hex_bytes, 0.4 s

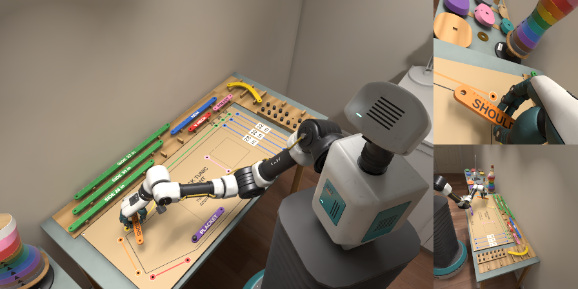R -290 1181 675, -3 100 -2, -94 -4 -34, 19, tips 15 29 124, 24 64 125, 6 64 125, -10 42 56, -22 42 51. Base. Camera 1248, 0 75 66, 100 0 0

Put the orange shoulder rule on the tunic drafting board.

B45A388857F980359BF33800800800800800800800800800800800800800800800800800800
